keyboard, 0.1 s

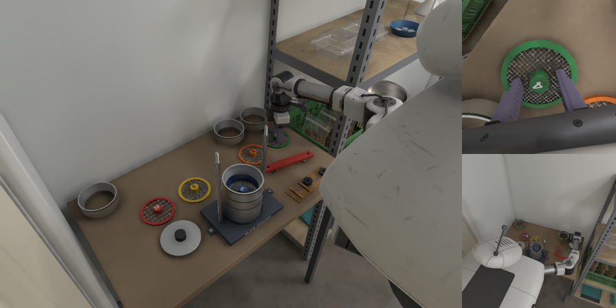R 162 788 950, 0 100 -1, 12 -1 -99, 46. Base. Camera 809, -1 68 73, 100 2 0

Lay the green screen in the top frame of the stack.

> x40
